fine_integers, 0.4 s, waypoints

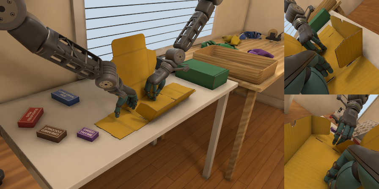R 116 -115 756, 4 18 -98, 13 97 18, 0, tips 12 44 121, 23 48 125, 3 50 124, -12 51 122. L 113 81 775, 16 -4 -99, 0 100 -4, 73, tips 15 -3 124, 21 -90 125, 4 -90 125, -13 -91 121. Base. Camera -450 680 1271, 56 -69 -46, -77 -64 4
11569,-11462,75600,2089,30945,2869,0,1209,4413,12086,2315,4849,12515,271,5033,12449,-1226,5117,12177,11285,8068,77454,-6,29822,-557,7280,1546,-259,12425,2129,-9035,12535,411,-9043,12537,-1296,-9111,12112,0,0,0

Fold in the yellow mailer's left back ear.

11341,-11791,74952,2212,31023,2742,0,1709,7313,10586,2015,3049,11615,371,4133,12049,-1224,5136,12181,12256,4115,80139,20,29701,-477,7327,1525,-293,12385,2135,-9055,12534,414,-9071,12537,-1251,-9146,12187,-8,-18,2
